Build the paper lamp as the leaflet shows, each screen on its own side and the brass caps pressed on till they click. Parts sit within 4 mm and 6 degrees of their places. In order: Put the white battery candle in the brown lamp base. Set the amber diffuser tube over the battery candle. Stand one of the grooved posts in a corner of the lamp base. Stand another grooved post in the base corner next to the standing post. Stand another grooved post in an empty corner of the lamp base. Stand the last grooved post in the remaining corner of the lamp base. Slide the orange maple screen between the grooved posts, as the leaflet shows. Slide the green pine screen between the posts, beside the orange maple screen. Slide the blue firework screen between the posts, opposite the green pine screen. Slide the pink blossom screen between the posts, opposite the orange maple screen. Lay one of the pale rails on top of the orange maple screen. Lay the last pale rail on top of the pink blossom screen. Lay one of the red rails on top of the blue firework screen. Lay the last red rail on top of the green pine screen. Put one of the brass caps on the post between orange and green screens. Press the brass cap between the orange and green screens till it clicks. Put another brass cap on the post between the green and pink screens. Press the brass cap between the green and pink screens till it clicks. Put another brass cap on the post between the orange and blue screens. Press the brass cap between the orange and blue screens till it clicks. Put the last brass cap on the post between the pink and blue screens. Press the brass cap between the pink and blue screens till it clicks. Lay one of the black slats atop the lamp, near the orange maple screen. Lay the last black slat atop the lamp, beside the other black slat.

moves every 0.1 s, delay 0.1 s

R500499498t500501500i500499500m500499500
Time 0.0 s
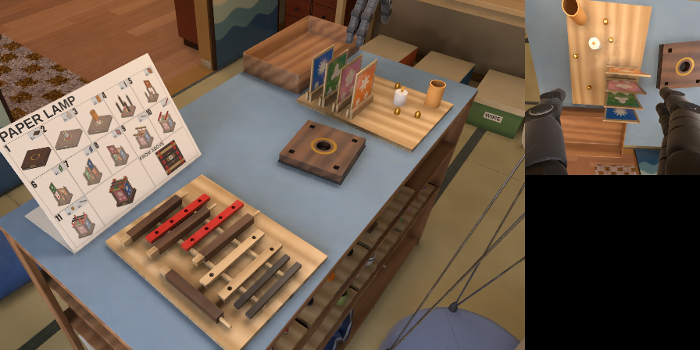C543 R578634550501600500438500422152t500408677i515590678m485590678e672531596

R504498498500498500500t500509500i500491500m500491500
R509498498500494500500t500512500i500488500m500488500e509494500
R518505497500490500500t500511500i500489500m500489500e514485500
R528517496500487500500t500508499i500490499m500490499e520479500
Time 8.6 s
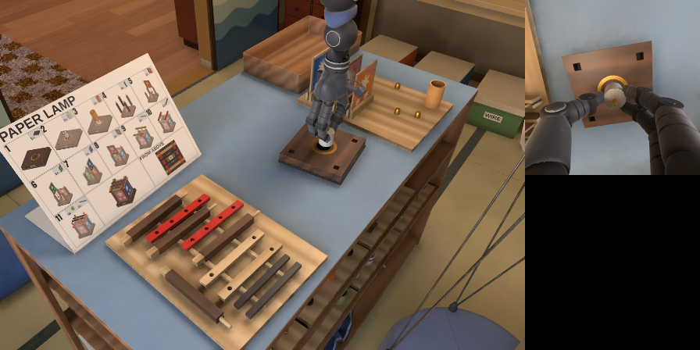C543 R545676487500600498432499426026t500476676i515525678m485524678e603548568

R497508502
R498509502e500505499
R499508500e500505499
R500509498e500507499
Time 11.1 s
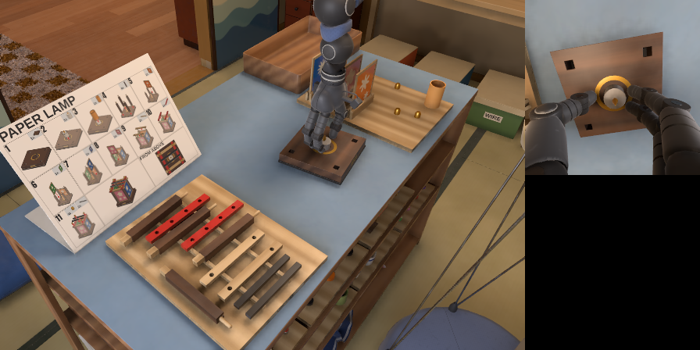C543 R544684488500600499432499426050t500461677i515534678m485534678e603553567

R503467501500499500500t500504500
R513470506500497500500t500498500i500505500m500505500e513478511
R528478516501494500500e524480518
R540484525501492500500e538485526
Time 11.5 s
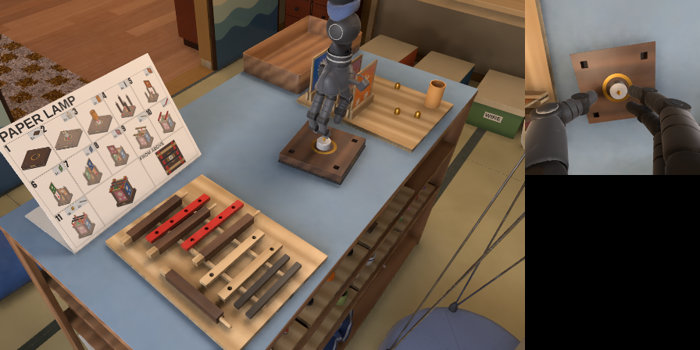C543 R548672490499600499435499424052t500462677i515536678m485536678e606545570

R546489527500492500500e545489528
R546489528500493500500m500501500
R547492527500493499500
R546493528501493499500
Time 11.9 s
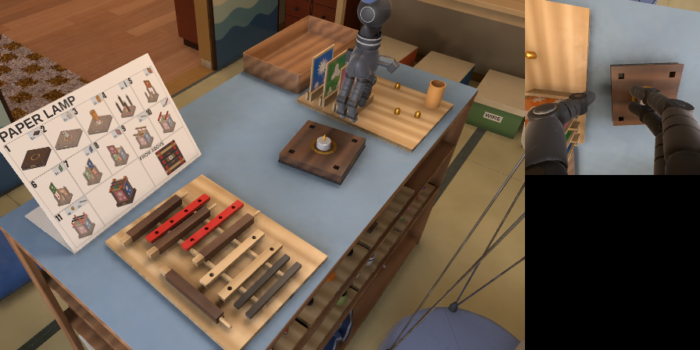C543 R570667504499600499445498417057t500459677i515539678m485539678e629539584

R546494528501493499500e552492522
R546494527501494499500e555492519
R547495528500494499500e559494518
R548496528500493499500e563497516
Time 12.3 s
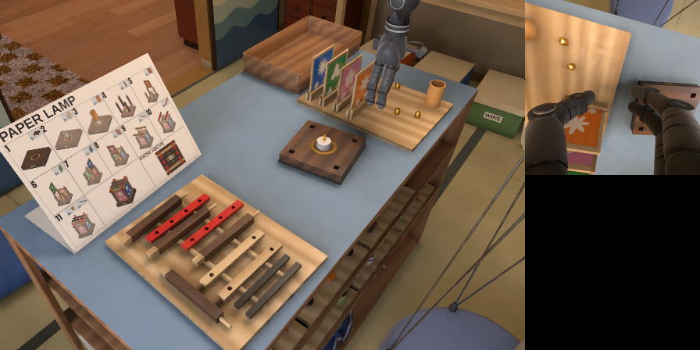C543 R587666514499600499452499412057t500459677i515539678m485539678e646536590

R546494529501493500500e564496513
R547499528501494499500e567499510
R547497528501494499500
R547498528501493499500
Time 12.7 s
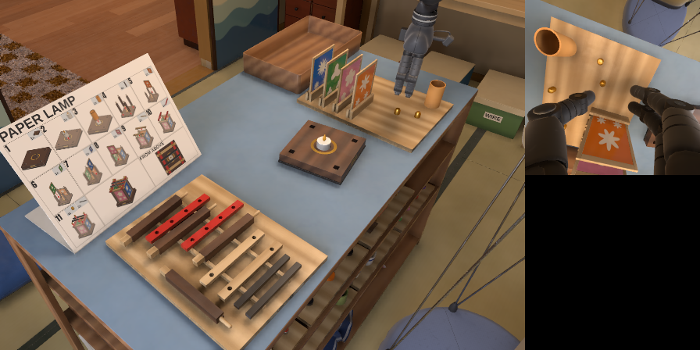C543 R607665527499600499461499408057t500459677i515539678m485539678e673535596

R546498528501493499500e573500500
R545500527501493499500e571500494
R543502525501493500500e569501492
R535506520501494500500
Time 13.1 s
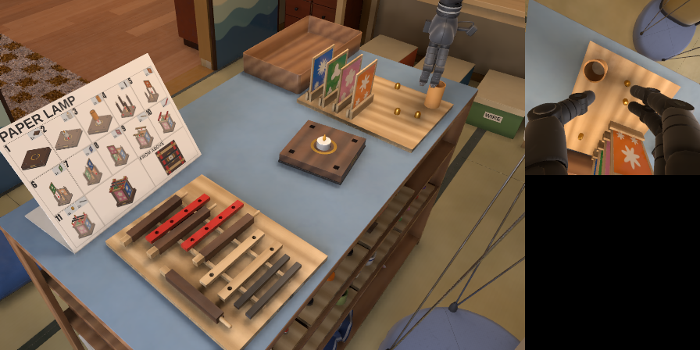C543 R627665539500600500471500404057t500459677i515539678m485539678e703534596

R524505515501495499500
R514506508501496499500
R505502503
hold
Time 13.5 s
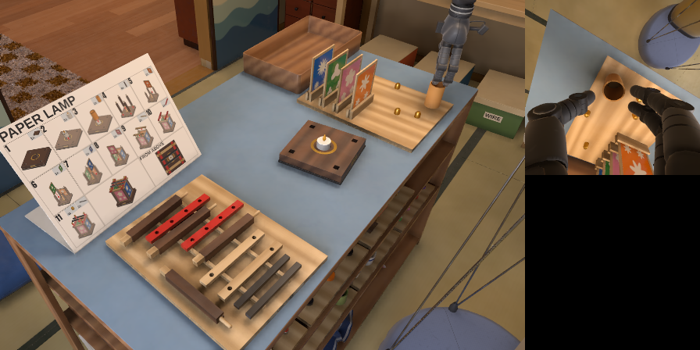C543 R636667545500600500478500402057t500459677i515539678m485539678e720536593

hold
hold
R501507497
R501515497500500499500
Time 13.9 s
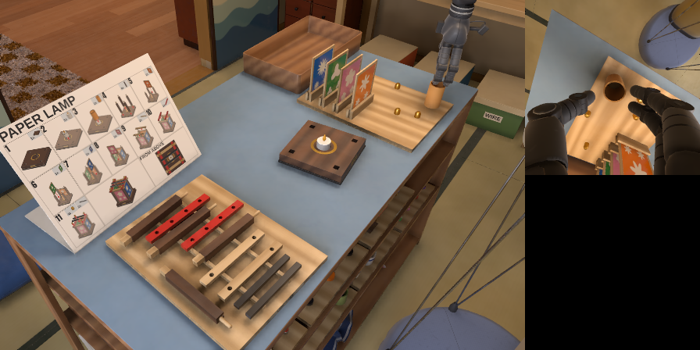C543 R636668545500600501478500403057t500459677i515539678m485539678e721536593

R500518498
R499515499
R500513498
R501511498
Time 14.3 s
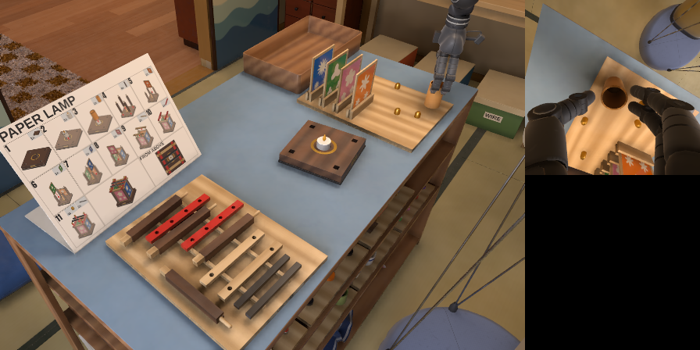C543 R636675545501600500478501403057t500459677i515539678m485539678e717540594

R501507498
hold
hold
Rt500505500i500495500m500496500
Rm500495500
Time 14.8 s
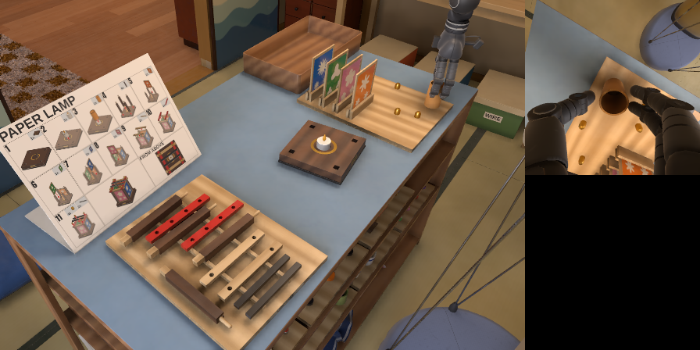C543 R636678545501600500478501402057t500459677i515539678m485539678e717542594

Rt500505500i500494500m500495500
Rt500506500i500494500m500495500
Rt500506500i500494500m500495500
Rt500506500i500494500m500495500
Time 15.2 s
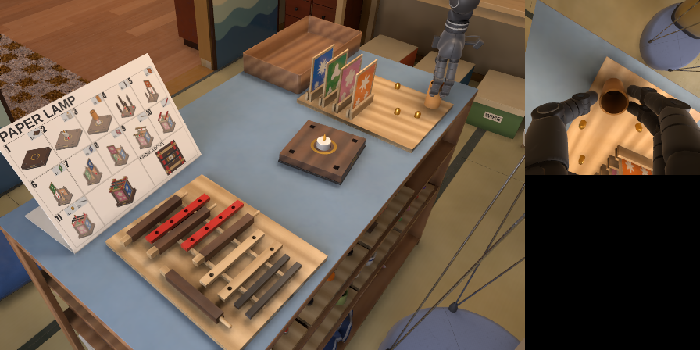C543 R636678545501600500478501402046t500465677i515533678m485534678e717542594

Rt500506500i500494500m500495500
Rt500502499i500498499m500499499
Rt500513496i500490497m500491498
Rt500525490i500481493m500482494
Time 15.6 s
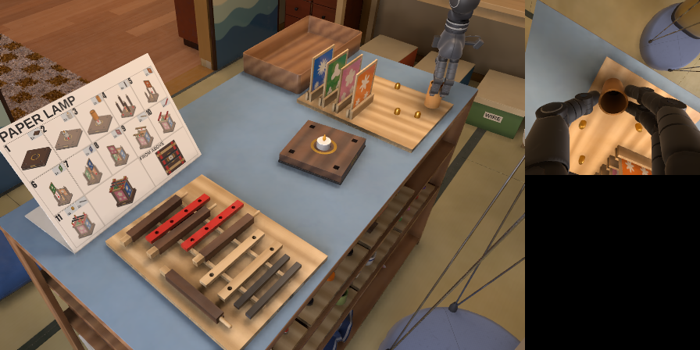C543 R636678545501600500478501402039t500468677i515530679m485531678e717542594

R500497499t500533486i500475491m500475492
R500489499t500531487i500475491
R500481499i500474491m500475491
R499478498
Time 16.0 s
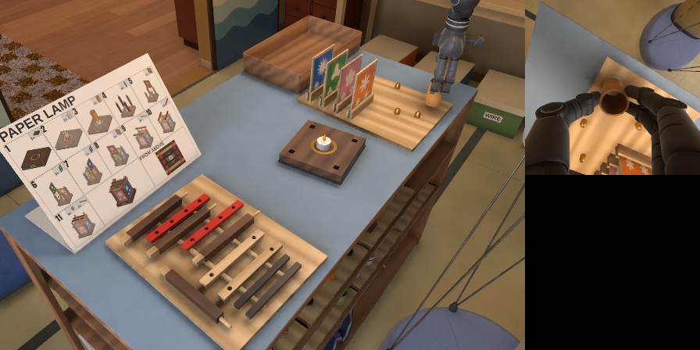C543 R636675545501600500478500403036t500471676i515529678m485530678e718541594

R500480498
R500488498
R500495499
hold
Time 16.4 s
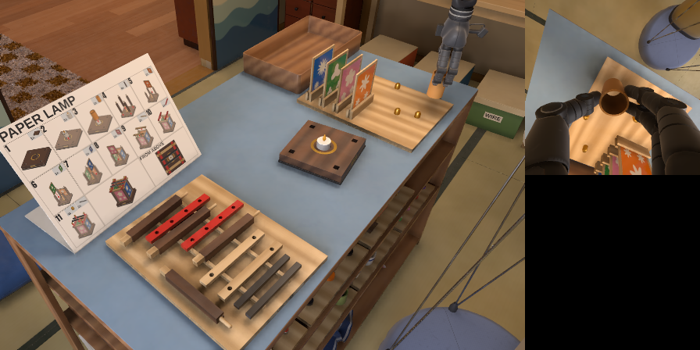C543 R636669545501600500478500402035t500471676i515528678m485530678e720538593

R500499499
hold
hold
R493493493
R484488488
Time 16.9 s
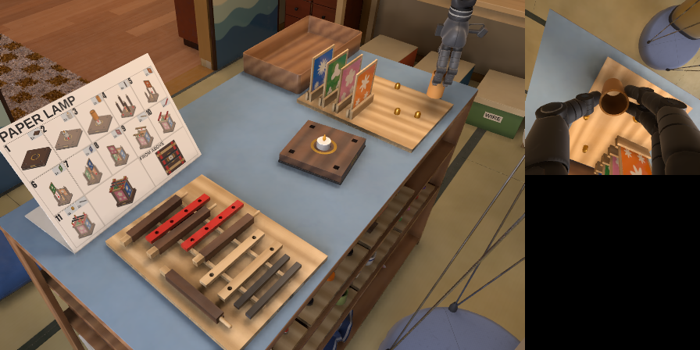C543 R636669545501600500478501402035t500471676i515528678m485530678e720538593

R471486481
R462487475499500500500
R458489472e443494506
R456490471e438494503
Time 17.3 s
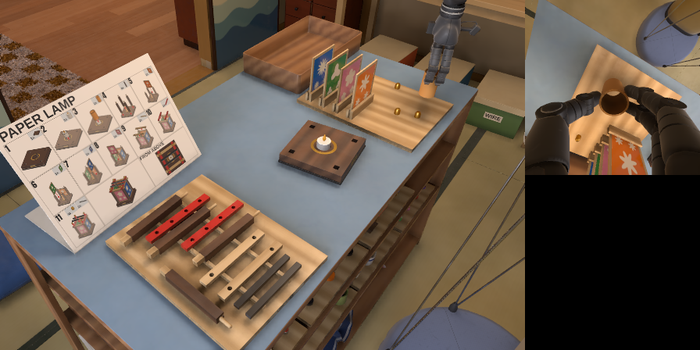C543 R625665538501600500478500403035t500471676i515528678m485530678e704537596

R455490470e438495501
R455491469e439498497
R455492469e442497495
R456495470e444500492
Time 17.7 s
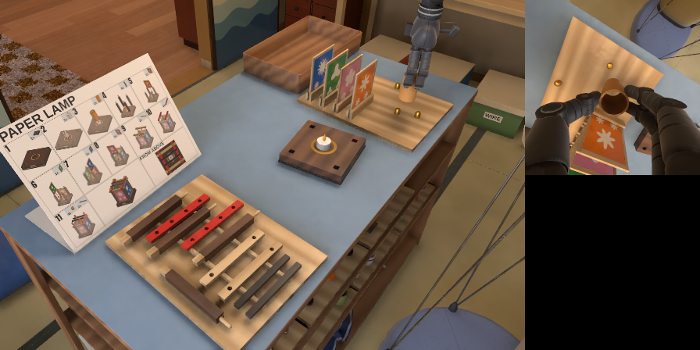C543 R606661526501600500478500403035t500471676i515528678m485530678e675534596

R455492471e445498489
R455495470499500501500e448498487
R455495470
R455496470
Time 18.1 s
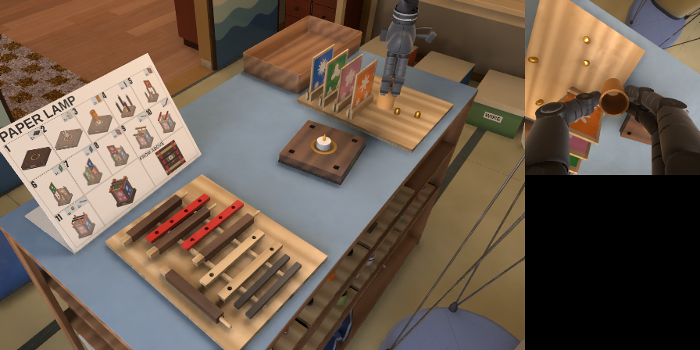C543 R587659514501600500478500403035t500471676i515528678m485530678e649533591

R455496470
R455496470e453500479
R455497469e455502478
R455499470e458502478
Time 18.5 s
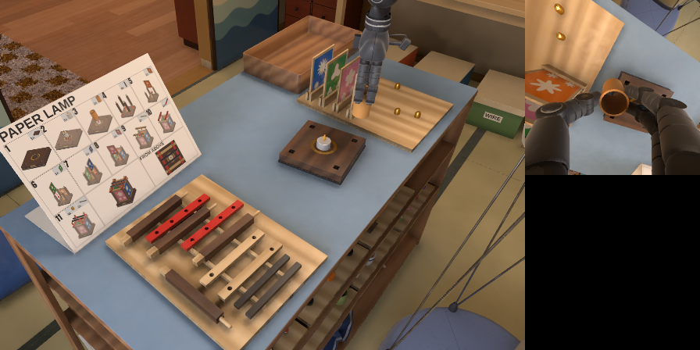C543 R567658502501600499478499403035t500471676i515528678m485530678e626533582

R458501472
R462501475
R472505480
R482506486499500501500
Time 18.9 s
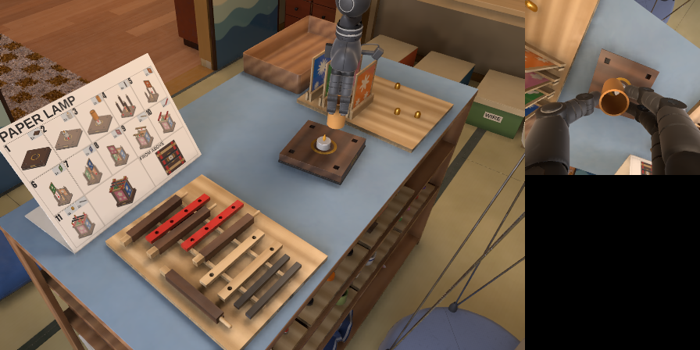C543 R549659491501600499478499403035t500471676i515528678m485530678e608534572

R492504493
hold
hold
R500499498
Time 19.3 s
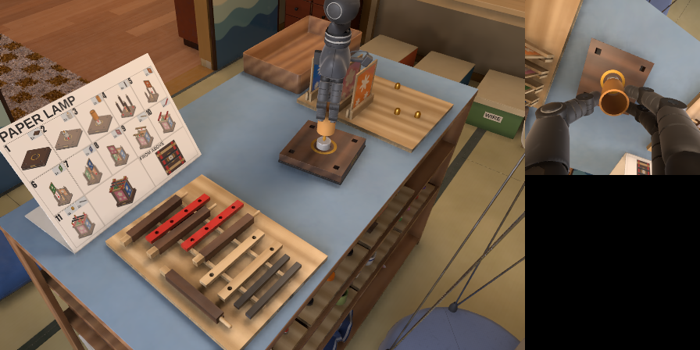C543 R544661488500600498478498403035t500471676i515528678m485530678e604536569

hold
hold
hold
hold
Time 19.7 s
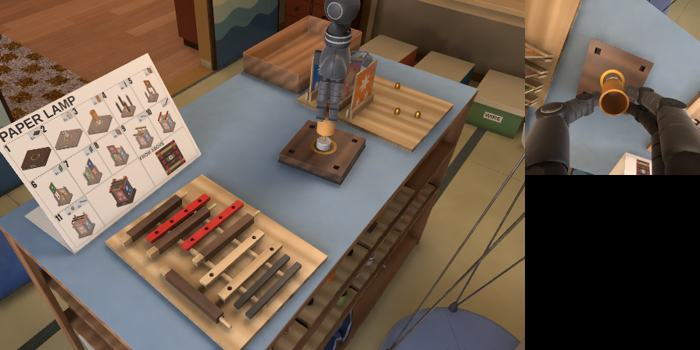C543 R544661488500600498478498403035t500471676i515528678m485530678e604536569

hold
R500505498
R500512498
R500516499
R500514499501500500500e496508499
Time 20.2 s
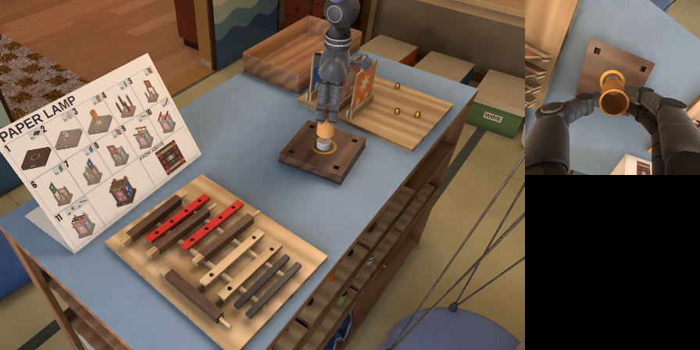C543 R544664488500600498478498403035t500471676i515528678m485530678e604539569

R500511498
R499508498
R500508499
R501508499
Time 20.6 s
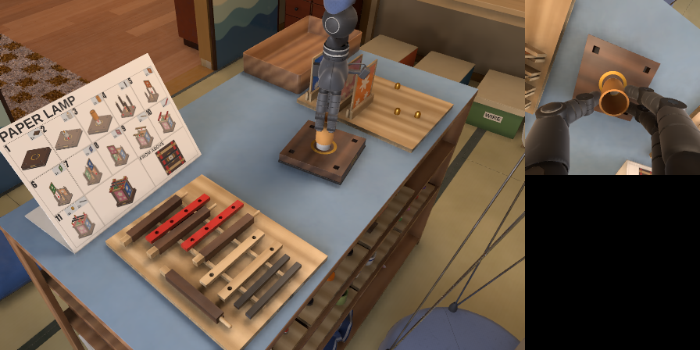C543 R544669488500600499478499403035t500471676i515528678m485530678e603541568

R501509499
R500509498
R500506498
hold
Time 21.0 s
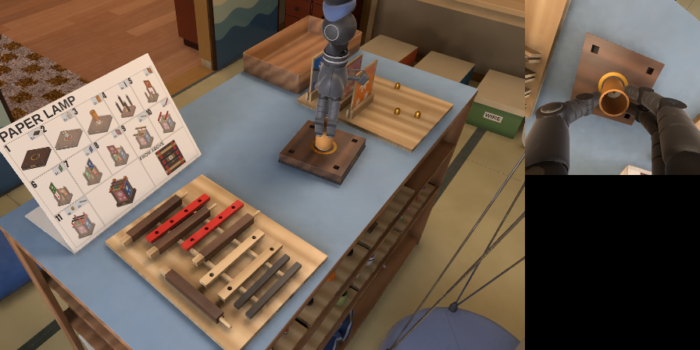C543 R544673488500600499478499403035t500471676i515528678m485530678e602545567

hold
Rt500516495i500487496m500487496
Rt500499500i500499500m500499500
Rt500498500i500501500m500501500
Rt500498500i500502500m500502500
Rt500497500i500504500m500504500
